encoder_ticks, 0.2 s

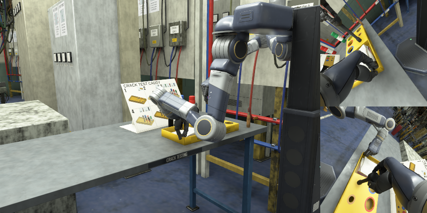R joints 31 102 -109 112 100 -32 -9, 361 14 184, 0 0 -100, 12 99 0, 17, tips 15 26 123, 15 70 125, 6 45 63, -10 43 56, -22 42 51. L joints 85 22 -75 99 60 -105 -86, 341 227 38, 0 0 -100, 0 100 0, 0, tips 15 -40 124, 24 -53 126, 7 -53 125, -10 -43 56, -22 -42 51. Torso joints 635. Base. Camera -555 981 420, 80 -57 -20, -58 -81 -2
2405,3205,813,3321,3191,1689,1942,17,15,26,123,15,70,125,6,45,63,-10,43,56,-22,42,51,3020,2297,1193,3178,2731,855,1070,0,15,-40,124,24,-53,126,7,-53,125,-10,-43,56,-22,-42,51,635,0,0,2048

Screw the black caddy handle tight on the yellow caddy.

2390,3256,779,3379,2950,1723,2325,2,20,61,108,24,25,102,6,45,63,-10,43,56,-21,41,51,3020,2298,1194,3179,2729,854,1071,0,20,-75,104,18,-30,114,4,-32,112,-11,-43,56,-22,-42,51,635,0,0,2048
